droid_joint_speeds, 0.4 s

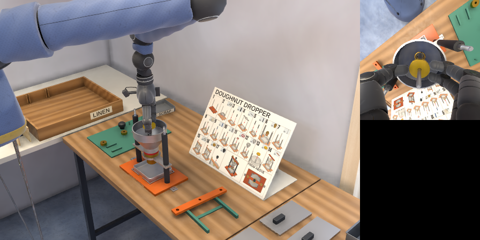R joints 102 37 -122 122 -65 -5 122, 608 -187 219, 0 -2 -100, 66 76 -1, 44, tips 0 -36 159, 15 30 160, -15 30 160. Torso joints 888. Base. Camera -269 -1366 1036, 58 66 -48, 74 -67 -3

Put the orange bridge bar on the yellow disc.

[0.00, 0.00, 0.00, 0.00, 0.00, 0.00, 0.00, 0.67, 0.000, 0.003, 0.000, 0.000, 0.008, 0.003, 0.000, 0.007, 0.002, 0.000, 0.000, 0.000, 0.000]
